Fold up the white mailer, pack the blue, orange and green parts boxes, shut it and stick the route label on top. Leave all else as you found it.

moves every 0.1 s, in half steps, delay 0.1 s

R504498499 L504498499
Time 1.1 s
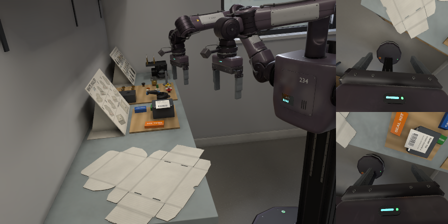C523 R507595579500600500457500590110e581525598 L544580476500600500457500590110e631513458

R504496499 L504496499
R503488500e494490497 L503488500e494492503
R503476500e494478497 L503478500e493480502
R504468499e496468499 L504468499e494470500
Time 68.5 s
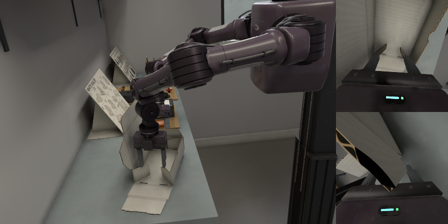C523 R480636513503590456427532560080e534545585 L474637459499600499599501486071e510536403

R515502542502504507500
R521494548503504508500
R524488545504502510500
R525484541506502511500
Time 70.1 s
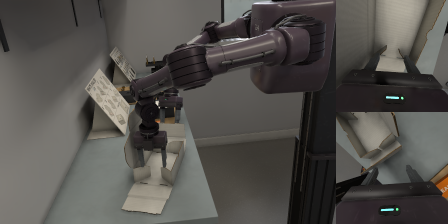C523 R490632528488591461426518565081e552542600 L475638460500600500599500486070e510536404

R489490448497496497500e461502474
R488496446496494496500e460506470
R489506448494496489500e454512461
R493512449494498480500e450512454
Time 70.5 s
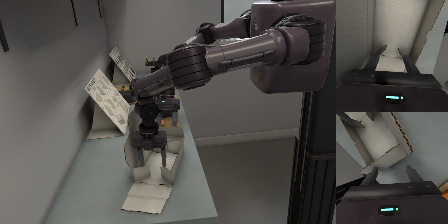C523 R487630517491591459425521563081e544542595 L475638460500600500599500486070e510536404

R499516452495508479500
R505516457497516480500
R504512470500520489500
R500506477503522497500
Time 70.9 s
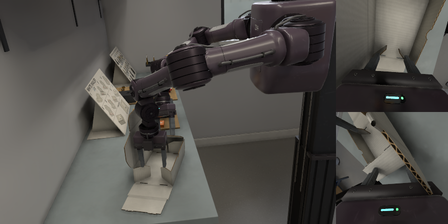C523 R486634507502590455433534566080e536546587 L475638460500600500599500486070e510536404

R497506480503522500500
R495506482503520500500
R496502490503512500500
hold
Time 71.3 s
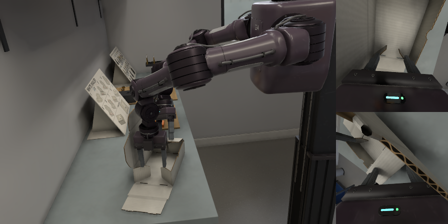C523 R485635503497590457445534576081e535548585 L475638460500600500599500486070e510536404

hold
R501500499
R500502497500502503500
R496506493507506510500
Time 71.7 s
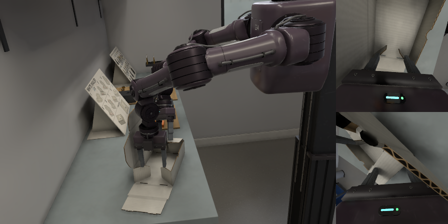C523 R485635503496590457447534577081e535548585 L475638460500600500599500486070e510536404

R491508486513508518500
R493508487513502518500
R494508494512494517500
R494508497512490517500
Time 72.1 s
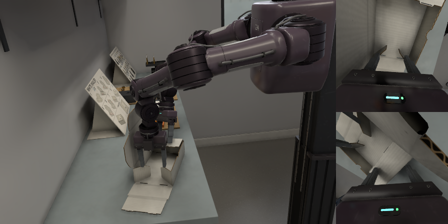C523 R484636502485592465447523582081e535549584 L475638460500600500599500486070e510536404

R494508497512488517500
R494508497514488517500
R496510499519490518500e484494485
R497510497520490519500
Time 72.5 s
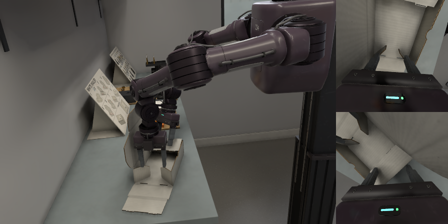C523 R483638502476593473440508579081e533549583 L475638460500600500599500486070e510537404

R497510497522490518500
R499506499524492515500
R500504497527494515500
R500500497529496514500
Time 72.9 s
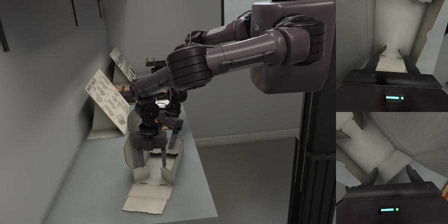C523 R482640503465593488436486576081e529549578 L475638460500600500599500486070e510537404

R501496499529496514500
R500494497526494514500
R501492496521496512500
R503492497519496510500
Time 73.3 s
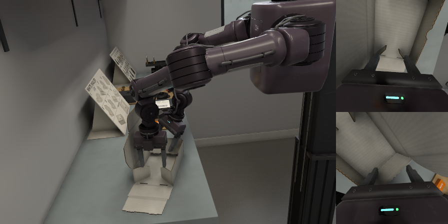C523 R482641504456590506437465570081e524550568 L475638460500600500599500486070e510536403

R503494497520494508500e481496454
R503492497526494508500e473488438
R503490497527492507500e475482431
R500494500518494504500e485488458
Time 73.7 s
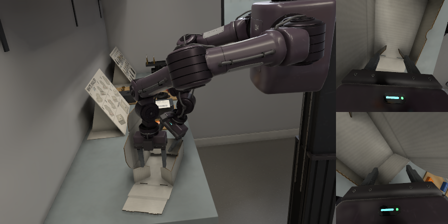C523 R482639503450585519439451562081e519549558 L475638460500600500599500486070e510536403

hold
hold
R503500506500500500500
R503500503
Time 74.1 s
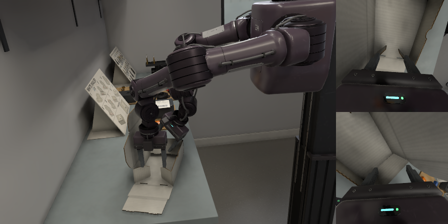C523 R482638503448582524438445556081e517547552 L475638460500600500599500486070e510536403

R501500501503498500500
R497502500508490497500e493484485
R494502500514480494500e490470476
R497506503513482490500
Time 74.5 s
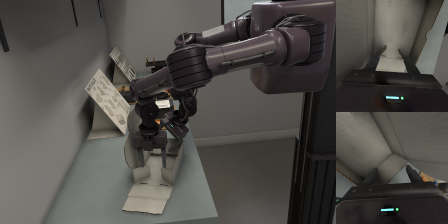C523 R482638503448582524436444553081e517546551 L475638460500600500599500486070e510537403

R499512507508488489500
R500514511507488487500
R502514513508486489500
R503514514511484491500
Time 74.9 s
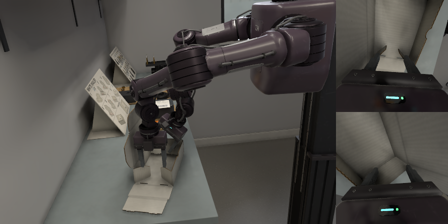C523 R481640502452584523427447542081e516543550 L475638460500600501599500485069e510537403

R502514513511482494500
R500514514511482494500
R499512516511486494500
R500510517510488493500
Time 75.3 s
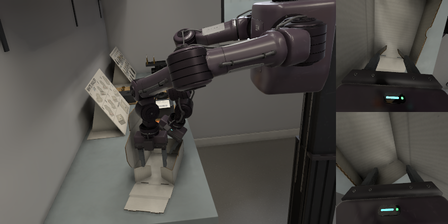C523 R481642502453585522420448530080e516543550 L476638461501600501599500485069e510537404

R502510516508490494500
R500510514507494496500
R500508514507496496500
R502506513506496497500
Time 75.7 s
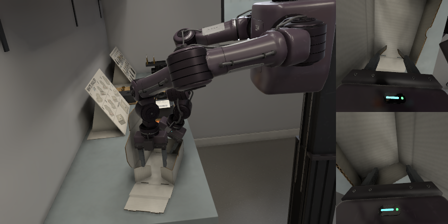C523 R480644503455586522416450523081e516543550 L476638461501600501599500485069e510537403

hold
hold
hold
R503502511
